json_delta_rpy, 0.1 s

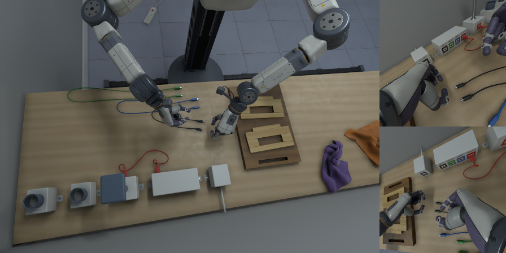R 553 -227 137, -20 85 -49, 74 -20 -64, 8, tips 15 30 124, 15 63 125, 6 44 74, -10 40 66, -22 39 60. L 598 -113 56, -10 -33 -94, -96 30 0, 11, tips 18 -28 107, 18 -65 108, 6 -43 75, -10 -40 66, -21 -39 60. Base. Camera 826 -351 907, -28 16 -95, 13 98 13

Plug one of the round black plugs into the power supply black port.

{"right": {"grip": 0.08}, "left": {"position": {"x": 0.0, "y": 0.0, "z": -3.3}}}
